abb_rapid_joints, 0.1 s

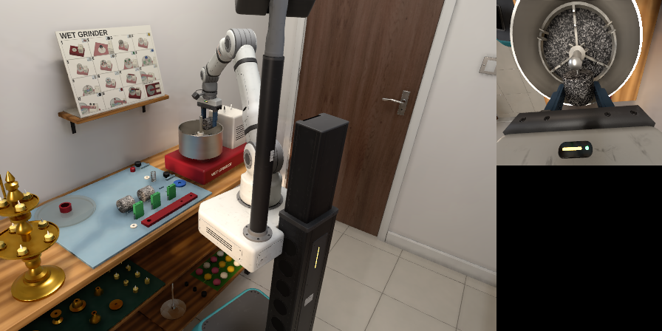R joints 20 31 94 0 55 -122, 589 -191 1008, 0 0 -100, 98 20 0, 53. Torso joints 522. Base. Camera -656 809 1611, 62 -64 -46, -69 -72 6
MoveAbsJ [19.9,31.0,94.5,0.0,54.5,-121.7], vmax, fine, tool0;
g_MoveTo 53.1;
Set_torso [521.8];
Set_base [0.0,0.0,0.0];

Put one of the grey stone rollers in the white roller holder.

MoveAbsJ [19.9,33.1,96.2,0.1,50.5,-121.7], vmax, fine, tool0;
g_MoveTo 43.1;
Set_base [0.1,0.0,0.0];
